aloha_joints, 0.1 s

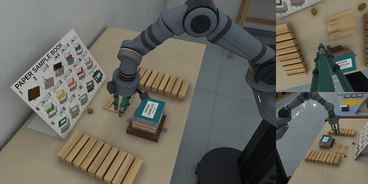R joints -40 39 51 84 -11 41 -20, 669 110 98, 18 0 -98, 20 -98 4, 28. Torso joints 845. Base. Camera 514 709 832, 9 -69 -72, -99 -13 0
[-0.698, 0.675, 0.887, 1.458, -0.198, 0.719, -0.358, 0.22, 0.845, 0.000, 0.000, 0.000]

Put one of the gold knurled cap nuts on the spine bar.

[-0.566, 0.563, 0.988, 1.315, -0.094, 0.637, -0.675, 0.22, 0.845, 0.000, 0.000, 0.000]
